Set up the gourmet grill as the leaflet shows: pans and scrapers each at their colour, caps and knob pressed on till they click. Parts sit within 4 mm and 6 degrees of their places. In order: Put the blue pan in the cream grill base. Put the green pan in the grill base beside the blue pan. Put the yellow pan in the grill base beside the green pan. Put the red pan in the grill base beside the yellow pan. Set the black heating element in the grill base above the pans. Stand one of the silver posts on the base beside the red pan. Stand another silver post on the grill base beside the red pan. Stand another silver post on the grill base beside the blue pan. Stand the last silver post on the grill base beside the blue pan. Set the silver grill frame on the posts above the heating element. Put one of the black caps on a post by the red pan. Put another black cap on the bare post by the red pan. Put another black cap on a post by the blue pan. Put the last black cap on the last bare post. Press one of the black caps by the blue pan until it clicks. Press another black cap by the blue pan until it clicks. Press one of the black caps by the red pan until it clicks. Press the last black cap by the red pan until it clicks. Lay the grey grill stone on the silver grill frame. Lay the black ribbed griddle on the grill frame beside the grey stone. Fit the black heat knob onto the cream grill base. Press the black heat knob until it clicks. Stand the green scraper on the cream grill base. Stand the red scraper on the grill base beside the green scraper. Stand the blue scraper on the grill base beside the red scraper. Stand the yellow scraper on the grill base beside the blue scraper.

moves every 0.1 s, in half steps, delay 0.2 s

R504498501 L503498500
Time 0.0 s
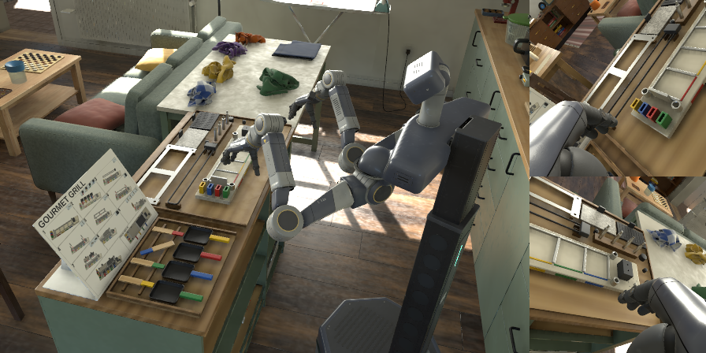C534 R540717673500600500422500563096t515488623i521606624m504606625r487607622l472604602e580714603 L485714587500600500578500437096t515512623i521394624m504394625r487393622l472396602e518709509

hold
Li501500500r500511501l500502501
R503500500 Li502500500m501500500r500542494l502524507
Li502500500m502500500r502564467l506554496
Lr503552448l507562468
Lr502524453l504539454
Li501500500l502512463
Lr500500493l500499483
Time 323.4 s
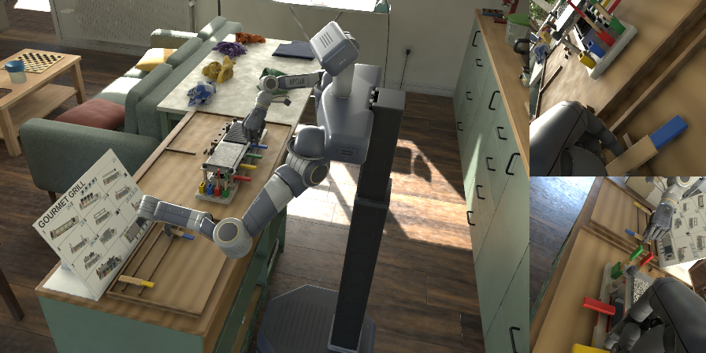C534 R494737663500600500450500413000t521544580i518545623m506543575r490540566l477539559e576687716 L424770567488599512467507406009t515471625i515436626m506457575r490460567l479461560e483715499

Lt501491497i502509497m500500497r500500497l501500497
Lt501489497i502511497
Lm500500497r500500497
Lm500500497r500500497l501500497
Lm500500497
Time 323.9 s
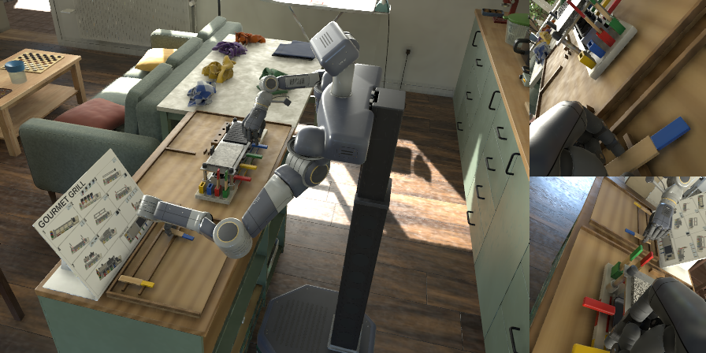C534 R494737663500600500450500413000t521544580i518545623m506543575r490540566l477539559e576687716 L424770567488599512467507406007t515469624i516437625m506456572r490460564l479461557e483715499

Lm500500497r500500497
L503496500m500500497r500500497l500500498e496492499
L498484499500498497500
L491472499499496494500m500500497r500499497l500500498
L477478501497494488500
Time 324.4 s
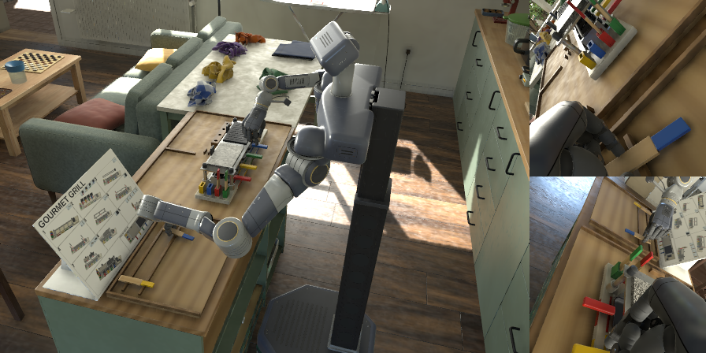C534 R494737663500600500450500413000t521544580i518545623m506543575r490540566l477539559e576687716 L424769567489599512467507406008t515469624i516437625m506456567r490460560l479461554e482714498

L469492502494490481500m500500497l500499498
L476506502495490484500
L487516501497494490500m500499498r500499499
L496512499
Ll500499499
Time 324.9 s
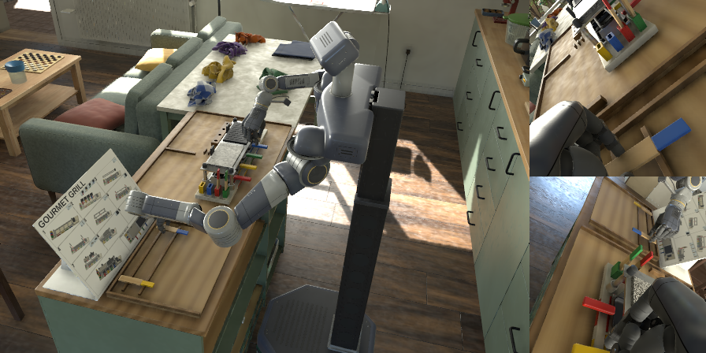C534 R494738663500600500450500413000t521544580i518545623m506543575r490540566l477539559e576687716 L418768567501600507475507403008t515469624i516437625m507456563r490459557l479460552e475710506

Lr499499499
hold
hold
L500502503500500497500
L501504506497500493500
L500508503
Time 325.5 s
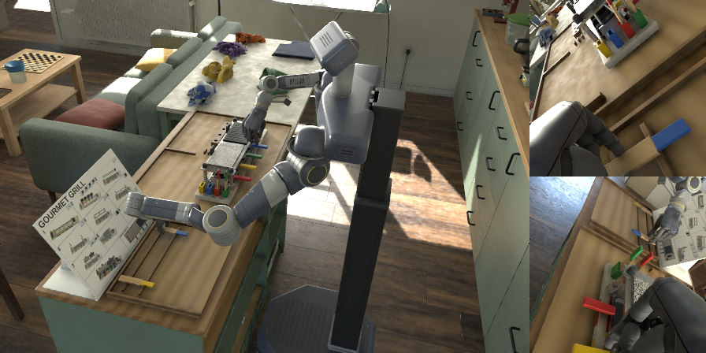C534 R494737663500600500450500413000t521544580i518545623m506543575r490540566l477539559e576687716 L417769567502600507475507403008t515469624i516437625m507455563r490458556l478459551e474710507

L502512501
L503510500
hold
Lt502489497r500499500l500499500
hold
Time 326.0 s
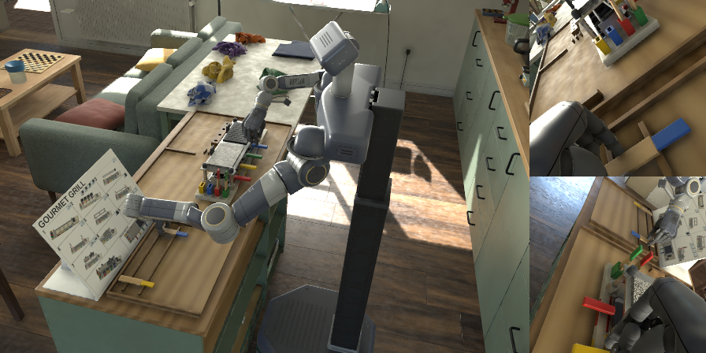C534 R494737663500600500450500413000t521544580i518545623m506543575r490540566l477539559e576687716 L417771568504600506475507403008t515469624i516437625m507455563r490458556l478459551e473711509

Lt502492498i501507498
L501500498t500497499i500502499l500501500
Lt500501500i500499500r500501500
Lt500502500i500498500
Lt500504500i500497500
Lt500505500i500496500
L503498500t500505500i500496500m500501505r500501504l501501503
Lm500502507
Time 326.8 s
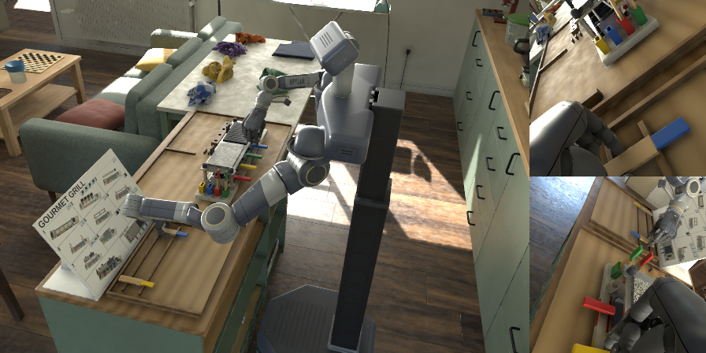C534 R494738663500600500450500413000t521544580i518545623m506543575r490540566l477539559e576687716 L417771568504600506475507403014t515473624i516433625m507455563r490458556l478459551e473711509

Li499498500m500502508r500501507l501501506
Lm500500506
L503494500m500499504r500501504
L503476500m500500502r500500502l500500502
L504456498m500500502r500500502l500500502e497478488
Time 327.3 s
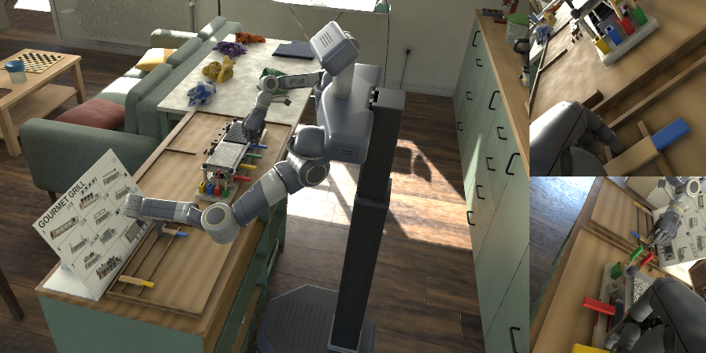C534 R494737663500600500450500413000t521544580i518545623m506543575r490540566l477539559e576687716 L417771568504600506475507403018t515476624i515429625m507457572r490460564l478460557e473711509

L509450494503500510500e509480467
L517456493505500521500
L526474492506500526500
L530490492508500530500l501501501
L533498492509500531500
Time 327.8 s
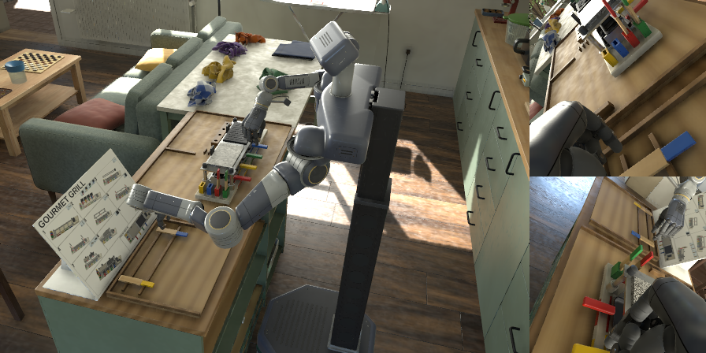C534 R494737663500600500450500413000t521544580i518545623m506543575r490540566l477539559e576687716 L420760567491599509474506404018t515476624i515429625m507457574r490460566l478460559e479709498

L531500491509500531500
L530500492510500534500e567532465
L532498493510500534500
L532498493508500533500
L530500492509500531500
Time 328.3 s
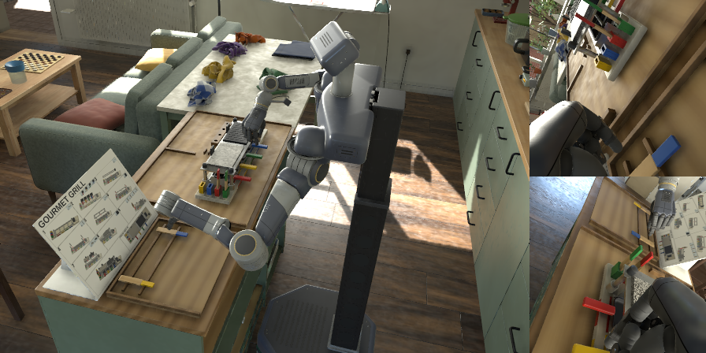C534 R494737663500600500450500413000t521544580i518545623m506543575r490540566l477539559e576687716 L426760566463592517473506404018t515476624i515429625m507457574r490460566l479461560e494716488

L529502491509500531500
L530502492508500533500e582540500
L530500492507500532500
L527502493507500527500
L518514496505500521500
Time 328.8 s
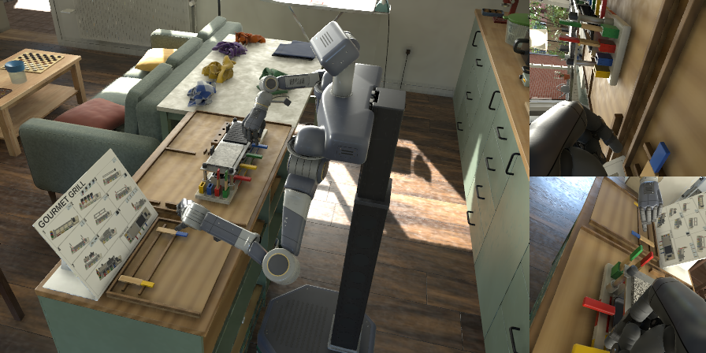C534 R494737663500600500450500413000t521544580i518545623m506543575r490540566l477539559e576687716 L434759564435572524471505404018t515476624i515429625m507457574r490460566l479461560e521730486

L511524498503500512500
L506518499
hold
L501500498500500500500
hold
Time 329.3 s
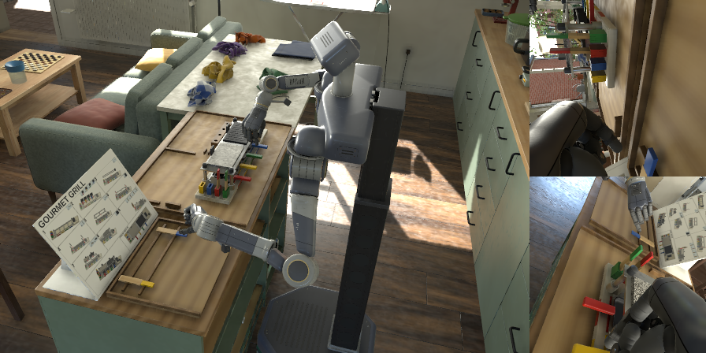C534 R494737663500600500450500413000t521544580i518545623m506543575r490540566l477539559e576687716 L436763563427564526470505405018t515476624i515429625m507457574r490460566l479461560e530735490

hold
L501518498t500497500i500503500
L500538500500498500500m500499500l500500499
L500540500t500498500l500499500
L502534501t500498500i500503500
L503520500t500493499i501507499m500500498r500500498l500500499
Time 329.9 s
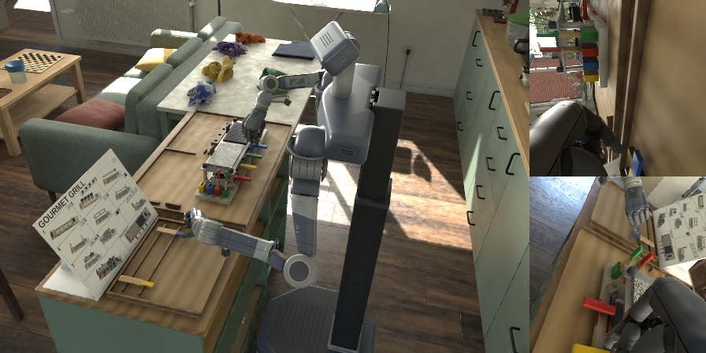C534 R494737663500600500450500413000t521544580i518545623m506543575r490540566l477539559e576687716 L436769563427564525471505404015t515474624i515432625m507456574r490460566l479461559e532738492

Lt500499500i500502500m499500500r500501500l500501500
Lt500502500i500499500r500500501
Ll500500501
Lt500498500i500503500m500500501
hold
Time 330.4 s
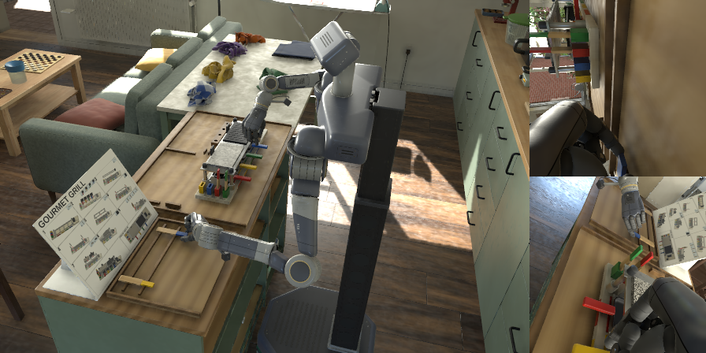C534 R494737663500600500450500413000t521544580i518545623m506543575r490540566l477539559e576687716 L436772563427564525471505404013t515473624i515434625m506456574r490460566l478461560e532739493

hold
Lt500497500i500504500
Lt500497500i500504500
Li500504500
Lt500501500i500501500
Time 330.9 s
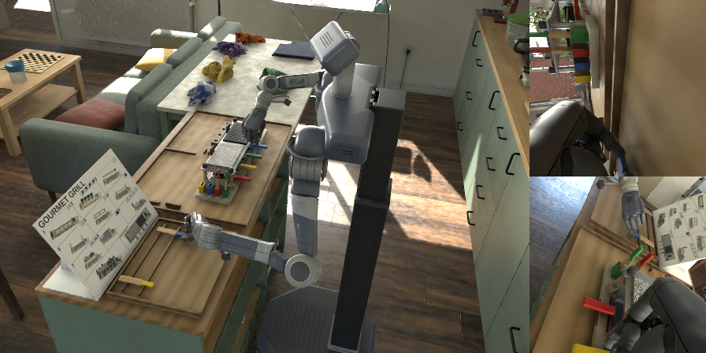C534 R494737663500600500450500413000t521544580i518545623m506543575r490540566l477539559e576687716 L436772563427564525471505404006t515469624i516439625m506456574r490460566l478461560e532738493

Lt500497499i501504498m500500499r500500499l501500499
Lt500492498i501508497m500500497r500500497l501500497
Lt501489497i502510497
Lt501489497m500500497r500500497l501500497
Lm500500497r500500497l501500497
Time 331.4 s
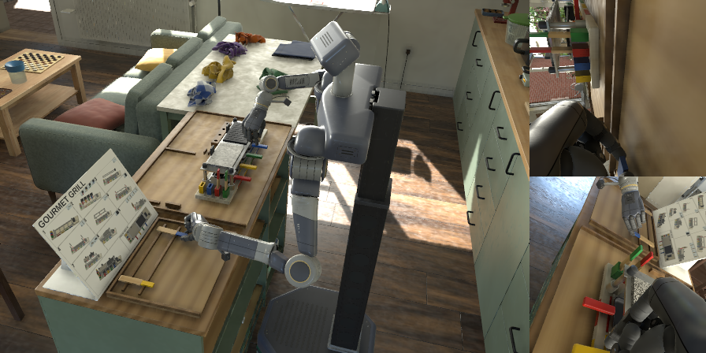C534 R494737663500600500450500413000t521544580i518545623m506543575r490540566l477539559e576687716 L436772563427564525471505404004t515468624i516441625m506456572r490460564l479461558e532738493

Lm500500497r500500497
Lm500500497r500500497l500500498
Lm500500497r500500497l500500498
L500496500
L502476501m500500497r500499497l500499498e491488486
L503454502500500497500
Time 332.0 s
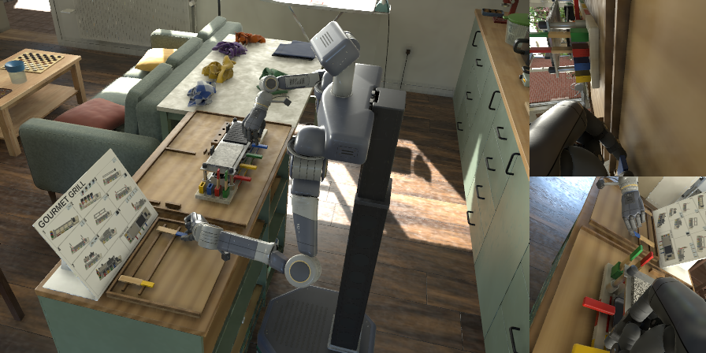C534 R494737663500600500450500413000t521544580i518545623m506543575r490540566l477539559e576687716 L436771563427564525471505404004t515468624i517441625m506456567r490460559l479461554e532738493

L505436511500502490500t502490497m500500497
L505428521498504482500
L506444529499506474500m500499498r499499499l500499499
L507462535499506467500
L507470537499506464500
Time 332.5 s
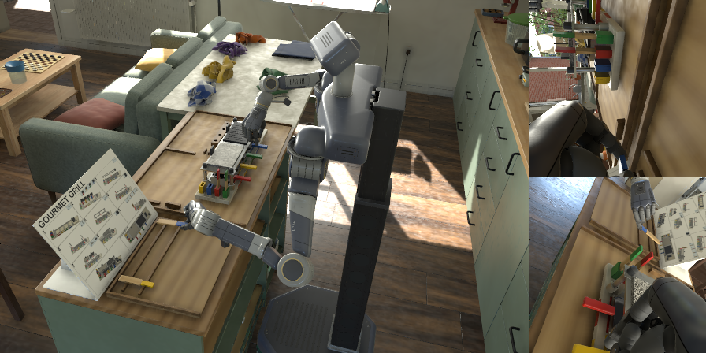C534 R494737663500600500450500413000t521544580i518545623m506543575r490540566l477539559e576687716 L437757567435571526470507405004t516467624i517441625m506456564r490459557l479460552e520730486

L507472537497506466500r500498499l500499499e420460501
L507474537499506467500e423460508
L507474537500506466500
L505474538500506466500
L505474538499506467500
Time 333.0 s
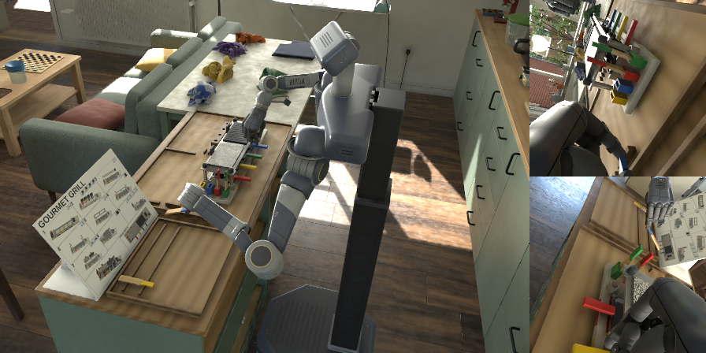C534 R494738663500600500450500413000t521544580i518545623m506543575r490540566l477539559e576687716 L440750577463589527468516407004t516467624i517441625m506455563r490457556l478458551e499720487

L507474537497508466500
L507474537499508464500
L506476539500506466500e445472539
L506476539499506467500e450474543
L506476536497506466500e453480548
